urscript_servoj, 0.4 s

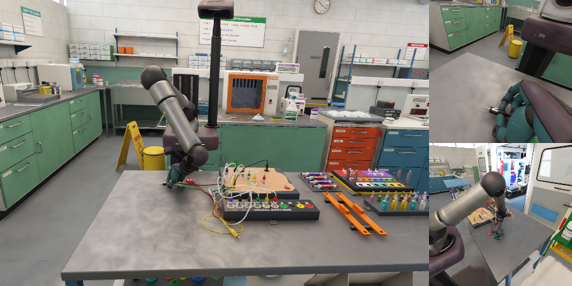R joints 22 59 41 99 -47 89 -134, 404 -56 5, 3 -46 -89, -99 -12 3, 1, tips 17 35 106, 19 56 108, 6 45 63, -10 43 56, -22 42 51. Torso joints 700. Base. Camera 1384 43 506, -95 8 -30, 7 100 5
servoj([0.3822, 1.0383, 0.7090, 1.7216, -0.8271, 1.5601, -2.3420])
rq_move(253)
set_thumb([0.017, 0.035, 0.106])
set_index([0.019, 0.056, 0.108])
set_middle([0.006, 0.045, 0.063])
set_ring([-0.010, 0.043, 0.056])
set_little([-0.022, 0.042, 0.051])
set_torso([0.700])
set_base([0.000, 0.000, 0.0000])

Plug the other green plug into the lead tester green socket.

servoj([0.5061, 1.0221, 0.6886, 1.7459, -0.6441, 1.5053, -2.1998])
rq_move(255)
set_thumb([0.018, 0.038, 0.105])
set_index([0.020, 0.052, 0.106])
set_middle([0.006, 0.045, 0.064])
set_ring([-0.011, 0.043, 0.056])
